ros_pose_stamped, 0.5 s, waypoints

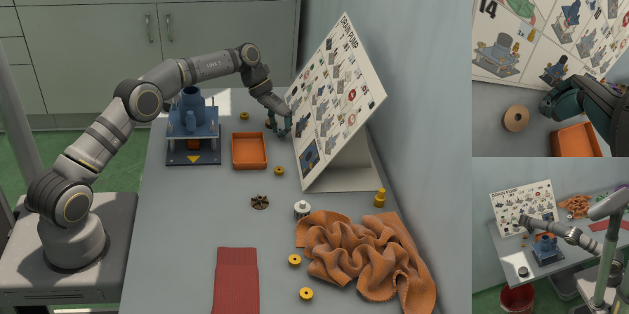R 546 317 20, 0 0 -100, 77 -64 0, 8, tips 13 30 104, 18 52 105, 4 48 104. Base. Camera 410 -754 809, 1 77 -63, 100 -3 -1
pose: {position: {x: 0.5457, y: 0.3167, z: 0.0196}, orientation: {x: -0.905, y: -0.425, z: 0.000, w: 0.002}}
gripper: {position: 0.0077}
thumb: {thumb_x: 0.0127, thumb_y: 0.0296, thumb_z: 0.1037}
index: {index_x: 0.0177, index_y: 0.0516, index_z: 0.1050}
middle: {middle_x: 0.0036, middle_y: 0.0482, middle_z: 0.1042}
base: {forward: 0.0000, left: 0.0000, turn_left: 0.000}

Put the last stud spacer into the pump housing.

pose: {position: {x: 0.5366, y: 0.3188, z: 0.0456}, orientation: {x: -0.898, y: -0.441, z: 0.001, w: 0.001}}
gripper: {position: 0.0000}
thumb: {thumb_x: 0.0136, thumb_y: 0.0380, thumb_z: 0.1014}
index: {index_x: 0.0174, index_y: 0.0449, index_z: 0.1033}
middle: {middle_x: 0.0036, middle_y: 0.0466, middle_z: 0.1034}
